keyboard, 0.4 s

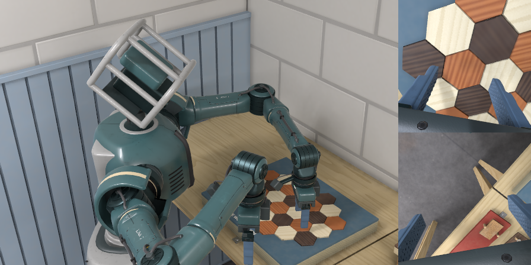R 80 889 1005, 0 100 0, 12 0 99, 110. L 256 1067 1312, 0 100 1, -5 -1 100, 68. Base. Camera 1153, -2 51 86, 100 4 0

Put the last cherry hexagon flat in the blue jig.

L> a11 r49 w50
